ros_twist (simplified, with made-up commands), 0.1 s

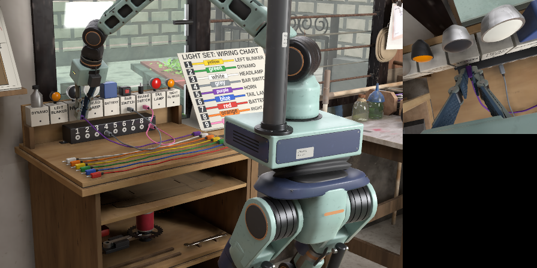R 598 393 118, 41 7 -91, 17 -99 0, 12. Camera -1146 883 530, 85 -45 -26, -46 -89 1

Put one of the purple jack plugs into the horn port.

twist: {linear: {x: 0.026, y: 0.002, z: 0.000}, angular: {x: 0.00, y: 0.00, z: 0.00}}
gripper: {position: 0.000}
